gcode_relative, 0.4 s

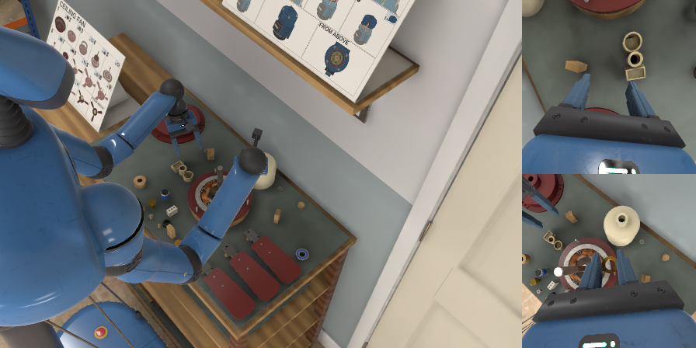R 612 -29 986, 37 43 -83, 76 -65 1, 29. L 580 236 869, 3 -27 -96, -92 36 -13, 65. Base. Camera -131 -797 2284, 45 44 -78, 75 -66 6

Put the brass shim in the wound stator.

T1 G91 G1 X-51.6 Y46.0 Z31.7 A-0.4 B0.2 C-0.2 S21.3
